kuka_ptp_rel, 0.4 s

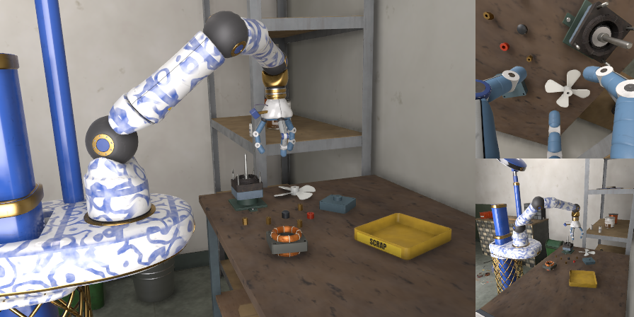R joints 19 48 70 90 -48 75 -30, 514 201 176, 1 -1 -100, 4 100 -1, 81, tips 0 -49 147, 42 25 147, -42 24 147. Torso joints 513. Base. Camera 117 -959 420, 22 95 -21, 97 -24 -5

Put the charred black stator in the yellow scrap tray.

PTP_REL {A1 -0.76, A2 -5.43, A3 4.93, A4 9.29, A5 3.07, A6 -2.19, A7 7.80}
GRIP(81.8)
